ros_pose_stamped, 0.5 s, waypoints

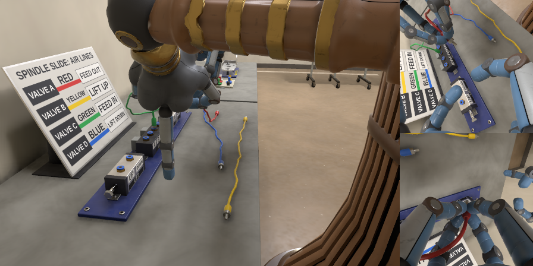R 498 128 223, 10 57 -82, 70 54 46, 7, tips 0 -12 177, 12 2 177, -3 15 178, -15 -2 178. L 498 264 232, 4 -78 -62, -100 -3 -2, 27, tips 0 23 163, 147 0 157, 0 -23 163, -146 0 157. Base. Camera 359 855 414, 15 -91 -38, -99 -16 0
right_pose: {position: {x: 0.4981, y: 0.1277, z: 0.2226}, orientation: {x: -0.375, y: -0.876, z: -0.295, w: 0.068}}
right_gripper: {position: 0.0070}
right_thumb: {thumb_x: 0.0000, thumb_y: -0.0119, thumb_z: 0.1768}
right_index: {index_x: 0.0119, index_y: 0.0015, index_z: 0.1774}
right_middle: {middle_x: -0.0027, middle_y: 0.0147, middle_z: 0.1782}
right_ring: {ring_x: -0.0145, ring_y: -0.0015, ring_z: 0.1785}
left_pose: {position: {x: 0.4980, y: 0.2644, z: 0.2315}, orientation: {x: 0.642, y: -0.632, z: 0.318, w: 0.294}}
left_gripper: {position: 0.0267}
left_thumb: {thumb_x: 0.0000, thumb_y: 0.0233, thumb_z: 0.1631}
left_index: {index_x: 0.1469, index_y: 0.0002, index_z: 0.1568}
left_middle: {middle_x: 0.0002, middle_y: -0.0231, middle_z: 0.1627}
left_ring: {ring_x: -0.1459, ring_y: -0.0001, ring_z: 0.1574}
base: {forward: 0.0000, left: 0.0000, turn_left: 0.000}

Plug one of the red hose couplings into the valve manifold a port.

right_pose: {position: {x: 0.5753, y: 0.0897, z: 0.2126}, orientation: {x: -0.382, y: -0.914, z: -0.136, w: 0.008}}
right_gripper: {position: 0.0000}
right_thumb: {thumb_x: -0.0020, thumb_y: 0.0151, thumb_z: 0.1567}
right_index: {index_x: -0.0282, index_y: -0.0041, index_z: 0.1433}
right_middle: {middle_x: 0.0057, middle_y: -0.0293, middle_z: 0.1402}
right_ring: {ring_x: 0.0304, ring_y: 0.0070, ring_z: 0.1405}
left_pose: {position: {x: 0.5865, y: 0.2811, z: 0.2235}, orientation: {x: 0.626, y: -0.609, z: 0.399, w: 0.279}}
left_gripper: {position: 0.0265}
left_thumb: {thumb_x: 0.0000, thumb_y: 0.0234, thumb_z: 0.1631}
left_index: {index_x: 0.1464, index_y: 0.0003, index_z: 0.1572}
left_middle: {middle_x: 0.0002, middle_y: -0.0229, middle_z: 0.1628}
left_ring: {ring_x: -0.1448, ring_y: -0.0002, ring_z: 0.1578}
base: {forward: -0.0001, left: 0.0002, turn_left: 0.001}
